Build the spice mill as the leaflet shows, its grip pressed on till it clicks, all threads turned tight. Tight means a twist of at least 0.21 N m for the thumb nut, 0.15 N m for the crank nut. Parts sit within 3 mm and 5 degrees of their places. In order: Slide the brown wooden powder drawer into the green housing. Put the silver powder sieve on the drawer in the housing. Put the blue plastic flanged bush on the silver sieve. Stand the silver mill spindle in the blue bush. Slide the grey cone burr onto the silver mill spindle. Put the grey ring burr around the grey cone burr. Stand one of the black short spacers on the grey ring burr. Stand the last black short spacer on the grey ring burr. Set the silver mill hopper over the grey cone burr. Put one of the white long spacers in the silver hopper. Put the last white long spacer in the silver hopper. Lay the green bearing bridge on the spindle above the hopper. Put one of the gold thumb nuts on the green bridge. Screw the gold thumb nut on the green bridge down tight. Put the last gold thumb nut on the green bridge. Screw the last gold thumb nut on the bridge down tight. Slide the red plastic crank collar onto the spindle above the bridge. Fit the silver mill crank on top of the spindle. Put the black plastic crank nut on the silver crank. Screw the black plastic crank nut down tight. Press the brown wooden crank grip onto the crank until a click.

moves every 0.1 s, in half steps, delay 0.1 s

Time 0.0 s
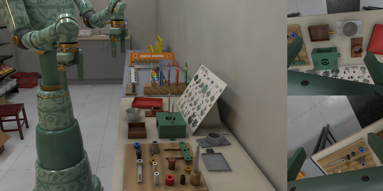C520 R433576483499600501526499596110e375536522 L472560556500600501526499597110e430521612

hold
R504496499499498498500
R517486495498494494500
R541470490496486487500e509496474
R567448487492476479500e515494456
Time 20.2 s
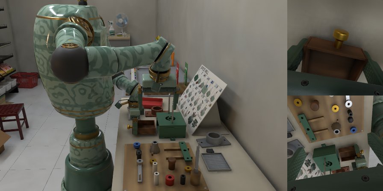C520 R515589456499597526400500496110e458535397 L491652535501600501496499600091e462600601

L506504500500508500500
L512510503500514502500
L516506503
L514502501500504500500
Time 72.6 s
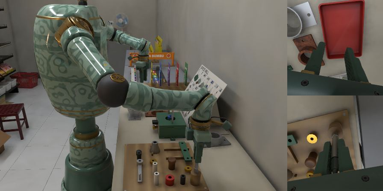C520 R549629435500600500504500400011e481557413 L502613620501600501546499589035e450546668

R500494500
R500474500
R500448502
R500434506
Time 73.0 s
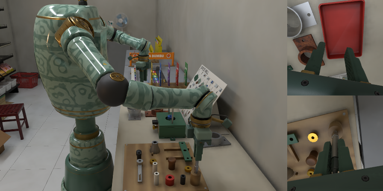C520 R549626435500600500504500400011e481556413 L502613620501600501546499589035e450546668

R501432518
R508444554
R514460591
R519470609
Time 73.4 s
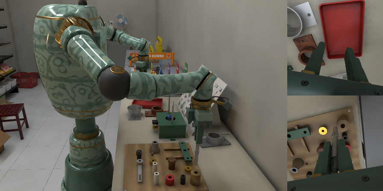C520 R550613443500600501504500400011e483552412 L502613619501600501546499589035e450546668

R519470611
R519470611
R517470611
R513472613500498500500
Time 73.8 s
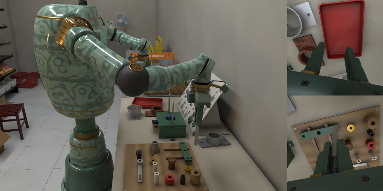C520 R555606470500600500504500400011e497552425 L502613620501600501546499589035e450546668

R507476612
R493486612
R479494611
R465504609
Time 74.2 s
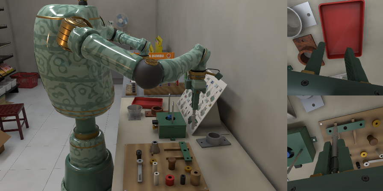C520 R554603495500600500505500400011e507552439 L502613620501600501546499589035e450546668

R457508606502498500500
R455512606
R455512606
R456512604
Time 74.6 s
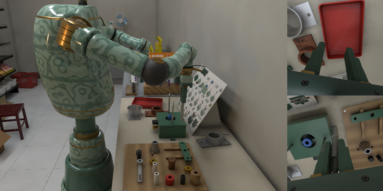C520 R545606518500600500506500400011e512554453 L502613620501600501546499589035e450546668

R456510598
R465508581
R476506557
R487502529
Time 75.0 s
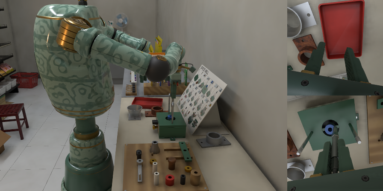C520 R537608536500600500506500400011e514555467 L502613620501600501546499589035e450546668

hold
R498498500
hold
hold
hold
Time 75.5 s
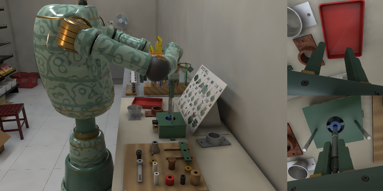C520 R536608537500600501506501400011e514555468 L502613620501600501546499589035e450546668

R500506498500502500500
R502512498498504500500
R500512498
R500510500
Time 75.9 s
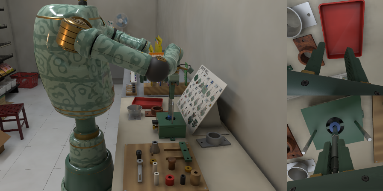C520 R537610537500600500504500400011e513556468 L502613620501600501546499589035e450546668

hold
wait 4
R498498500
hold
hold
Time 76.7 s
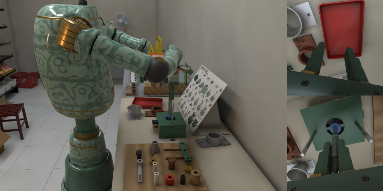C520 R537611537500600500504500400011e513557468 L502613620501600501546499589035e450546668

hold
R498512498
R498524500
R500524500
R500514500
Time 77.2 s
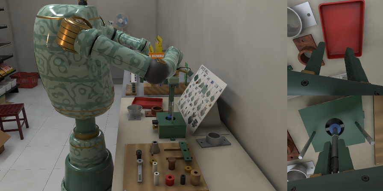C520 R536614537500600500504500400011e512558469 L502613620501600501546499589035e450546668

R498506500
hold
hold
hold
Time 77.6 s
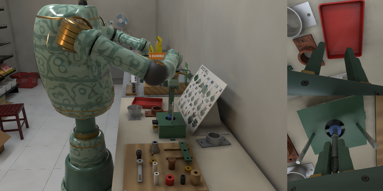C520 R536616537500600500504500400011e512559469 L502613620501600501546499589035e450546668

R500500500500500500532
hold
hold
hold
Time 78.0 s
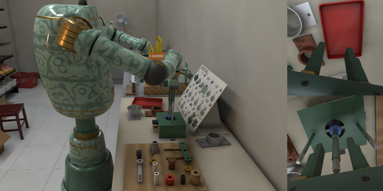C520 R537616537500600500504500400043e512559469 L502613620501600501546499589035e450546668

R498494500
R498472498
R500446498
R500424500e514460493
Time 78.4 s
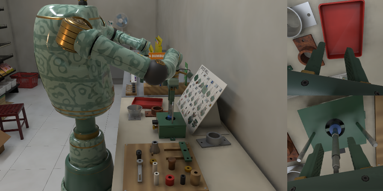C520 R536612537500600500504500400043e513556468 L502613620501600501546499589035e450546668

R494418500
R466438497500500494500
R438470487501500486500
R438510461501500480500
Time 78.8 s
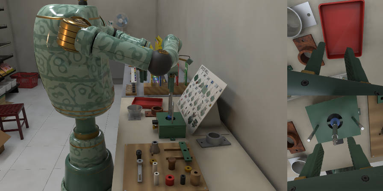C520 R532598537504600500504500400043e516548464 L502613620501600501546499589035e450546668

R451542434501500478500
R465560418501500478500
R478566415501500478500
R484566415501500478500
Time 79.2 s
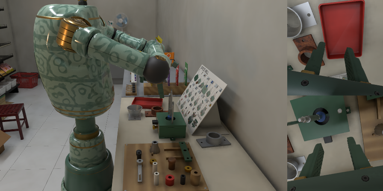C520 R522607523521598501504501400043e508557447 L502613620501600501546499589035e450546668

R484564415501500480500e432548415
R484564413501500480500
R486564413499500478500
R486562417499500478500
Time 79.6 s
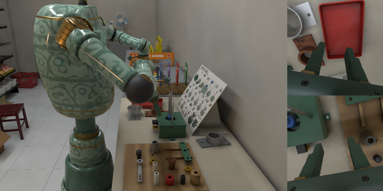C520 R519621504536593502504501400043e492565428 L502613620501600501546499589035e450546668

R487558421501500480500
R491546436501500484500
R492534452501500488500
R495518476500500492500
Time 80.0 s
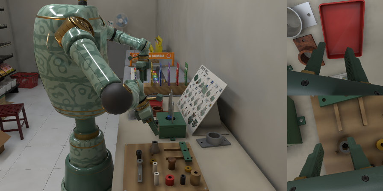C520 R517633488548588502504500400043e480565417 L502613620501600501546499589035e450546668

hold
hold
hold
hold
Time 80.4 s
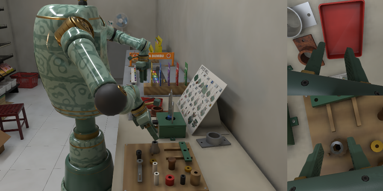C520 R516634486550586502505500400043e479565416 L502613620501600501546499589035e450546668

hold
R502500500
hold
R502500500
hold
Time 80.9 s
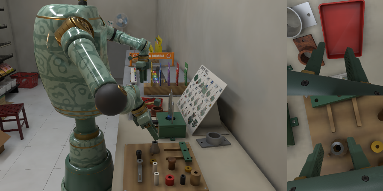C520 R516634486550587502505500400043e479565416 L502613620501600501546499589035e450546668

hold
R498518500
R498538500
R498544500
R498538500
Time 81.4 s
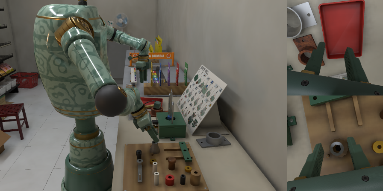C520 R517638486550586502505500400043e479567417 L502613620501600501546499589035e450546668

R498522500
hold
hold
R500498500
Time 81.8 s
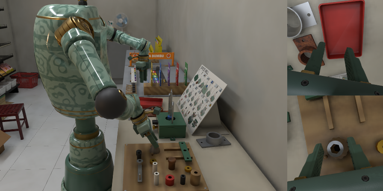C520 R516644486550586502505500400043e478569418 L502613620501600501546499589035e450546668

R500498500500502500460
R500498500500500500460
R500500500500500500474
hold
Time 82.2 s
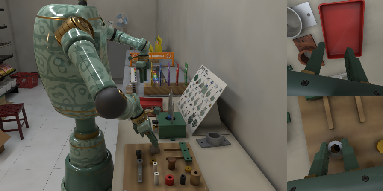C520 R516644486550587502504500400023e478569419 L502613620501600501546499589035e450546668

R500496500
R500472500
R502444504
R507420520
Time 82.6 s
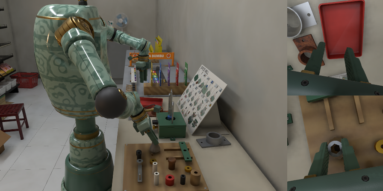C520 R516638487550587502504500400023e478567417 L502613620501600501546499589035e450546668

R514404537
R520396549e551482526
R524396553
R524394555
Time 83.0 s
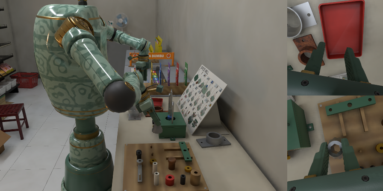C520 R520619494550587502504500400023e485564420 L502613620501600501546499589035e450546668

R522396555
R524396557
R527400561
R533416575
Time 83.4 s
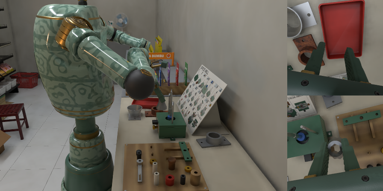C520 R526595508550587502504500400023e503555435 L502613620501600501546499589035e450546668

R538438590
R542464600
R542486602
R534496586
